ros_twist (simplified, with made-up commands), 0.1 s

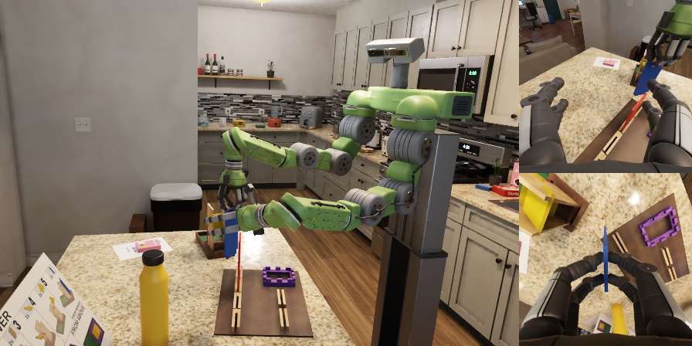R 631 -6 1152, 3 5 -100, -75 66 1, 0, tips 18 -7 145, 18 8 146, -18 8 143, -18 -7 143. L 674 253 1209, 50 -78 -37, -84 -54 1, 120, tips 19 68 147, 18 -68 147, -18 -68 147, -18 68 147. Base. Camera 811 1318 1620, -20 -95 -24, -98 19 4

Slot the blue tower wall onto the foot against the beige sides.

right_twist: {linear: {x: 0.020, y: -0.076, z: 0.001}, angular: {x: 0.01, y: -0.04, z: -0.69}}
right_gripper: {position: 0.000}
right_thumb: {thumb_x: 0.000, thumb_y: 0.000, thumb_z: 0.000}
right_index: {index_x: 0.000, index_y: 0.000, index_z: 0.000}
right_middle: {middle_x: 0.000, middle_y: 0.000, middle_z: 0.000}
right_ring: {ring_x: 0.000, ring_y: 0.000, ring_z: 0.000}
left_twist: {linear: {x: 0.000, y: 0.000, z: 0.000}, angular: {x: 0.00, y: 0.00, z: 0.00}}
left_gripper: {position: 0.120}
left_thumb: {thumb_x: 0.000, thumb_y: 0.000, thumb_z: 0.000}
left_index: {index_x: 0.000, index_y: 0.000, index_z: 0.000}
left_middle: {middle_x: 0.000, middle_y: 0.000, middle_z: 0.000}
left_ring: {ring_x: 0.000, ring_y: 0.000, ring_z: 0.000}
cmd_vel: {linear: {x: 0.000, y: 0.000}, angular: {z: 0.00}}
